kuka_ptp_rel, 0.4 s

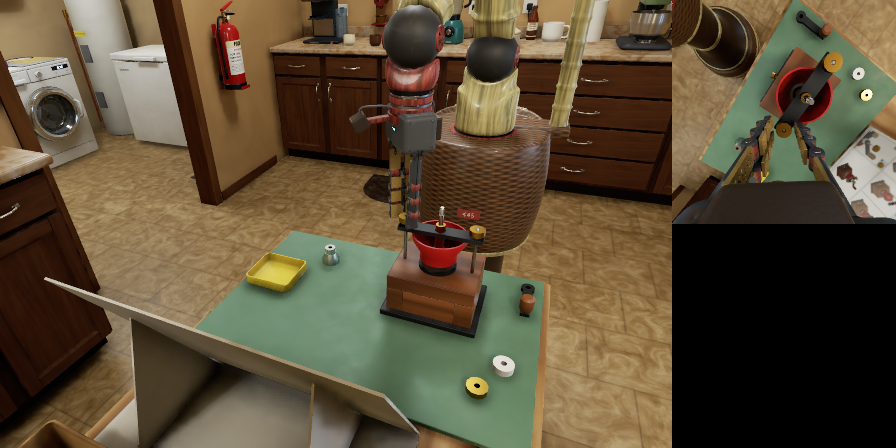R joints 7 17 25 87 0 52 -131, 626 -70 1034, 0 0 -100, 83 56 0, 34. Torso joints 254. Camera 1267 78 1399, -79 -35 -51, -38 93 -5

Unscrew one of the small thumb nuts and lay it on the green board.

PTP_REL {A1 0.06, A2 -0.06, A3 0.13, A4 -0.08, A5 0.16, A6 -0.01, A7 47.48}
